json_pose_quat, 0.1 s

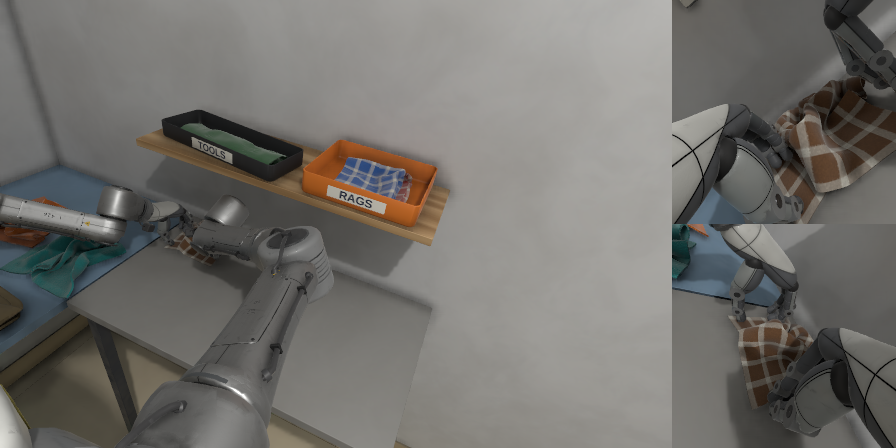R 722 193 42, 1 3 -100, 69 72 2, 0, tips 17 41 133, 25 53 135, 7 54 135, -11 55 131. L 749 345 23, 20 -2 -98, -97 15 -20, 42, tips 14 -22 134, 25 -80 135, 6 -80 135, -12 -81 131. Base. Camera 62 -352 752, 78 25 -57, 38 -91 13
{"right": {"position": [0.722, 0.193, 0.042], "rotation": [0.002, -0.372, -0.928, -0.014], "gripper": 0.000, "thumb": [0.017, 0.041, 0.133], "index": [0.025, 0.053, 0.135], "middle": [0.007, 0.054, 0.135], "ring": [-0.011, 0.055, 0.131]}, "left": {"position": [0.749, 0.345, 0.023], "rotation": [0.068, -0.649, 0.754, -0.075], "gripper": 0.042, "thumb": [0.014, -0.022, 0.134], "index": [0.025, -0.080, 0.135], "middle": [0.006, -0.080, 0.135], "ring": [-0.012, -0.081, 0.131]}, "base": [0.000, 0.000, 0.000]}

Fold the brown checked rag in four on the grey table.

{"right": {"position": [0.724, 0.199, 0.042], "gripper": 0.027, "thumb": [0.014, 0.024, 0.134], "index": [0.027, 0.075, 0.137], "middle": [0.007, 0.073, 0.136], "ring": [-0.011, 0.075, 0.132]}, "left": {"position": [0.749, 0.345, 0.022], "rotation": [0.069, -0.649, 0.754, -0.076]}}
